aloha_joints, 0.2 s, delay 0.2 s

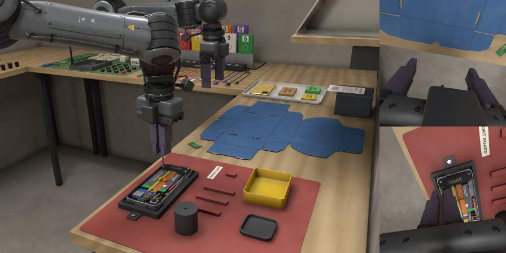R joints 27 23 -57 84 -78 -54 -136, 364 -116 73, 0 0 -100, 99 -11 0, 12. L joints -17 -1 2 115 1 -97 -3, 330 260 140, 0 0 -100, 0 -100 0, 94. Torso joints 707. Base. Camera 765 -754 426, -42 83 -37, 89 45 -2
[-0.304, -0.012, 0.042, 2.000, 0.011, -1.695, -0.055, 1.00, 0.475, 0.408, -1.000, 1.471, -1.358, -0.941, -2.374, 0.13, 0.707, 0.000, 0.000, 0.000]

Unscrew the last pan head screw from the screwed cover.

[-0.303, -0.012, 0.042, 1.995, 0.011, -1.692, -0.056, 1.00, 0.479, 0.422, -1.010, 1.496, -1.353, -0.936, -2.314, 0.00, 0.708, 0.000, 0.000, 0.000]
